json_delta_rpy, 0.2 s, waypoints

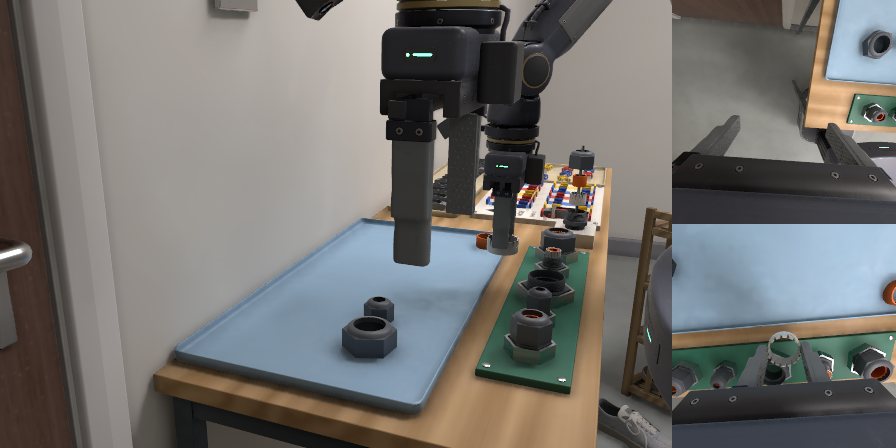R 366 -43 905, 1 0 -100, 1 -100 0, 42. L 340 413 1051, 0 0 -100, 0 -100 0, 110. Base. Camera 240 806 1164, 39 -88 -28, -91 -41 -1

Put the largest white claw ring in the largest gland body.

{"right": {"position": {"x": -38.6, "y": 19.2, "z": -3.8}, "rotation": {"roll": 0.2, "pitch": 0.2, "yaw": 0.0}, "grip": 0.34}, "left": {"position": {"x": 0.1, "y": 0.1, "z": -0.1}}, "base": {"forward": 0.2, "left": 0.0, "turn_left": 0.0}}
